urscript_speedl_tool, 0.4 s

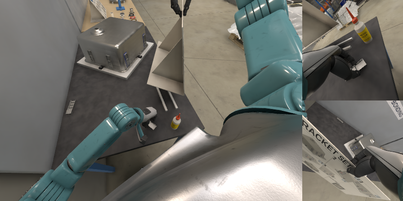R 127 154 544, 27 96 3, -95 26 17, 0, tips 16 39 124, 22 51 125, 4 52 125. L -8 504 218, -1 100 -1, -65 -1 -76, 21, tips 16 -28 125, 21 -63 126, 4 -64 125. Base. Head -35 55. Camera 1301, 0 82 57, 100 0 0

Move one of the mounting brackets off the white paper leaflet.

speedl(in_tool([0.000, 0.000, 0.000, 0.00, 0.00, 0.00]), a=5) # right
rq_move(255) # right
set_thumb([0.000, 0.000, 0.000]) # right
set_index([0.000, 0.000, 0.000]) # right
set_middle([0.000, 0.000, 0.000]) # right
speedl(in_tool([0.000, 0.000, 0.012, 0.00, 0.00, 0.00]), a=5) # left
rq_move(239) # left
set_thumb([0.000, 0.000, 0.000]) # left
set_index([0.000, 0.000, 0.000]) # left
set_middle([0.000, 0.000, 0.000]) # left
set_base([0.000, 0.000, 0.000])
set_head([0.00, 0.00])
